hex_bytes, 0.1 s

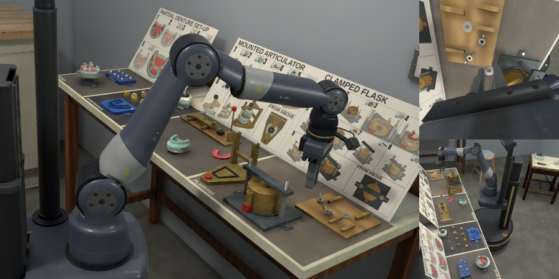R 318 601 1155, 0 100 0, -45 0 -90, 21. Base. Camera 690, 4 41 91, 99 -10 0

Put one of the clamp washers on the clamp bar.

7B28B1749800800800FFF800800800
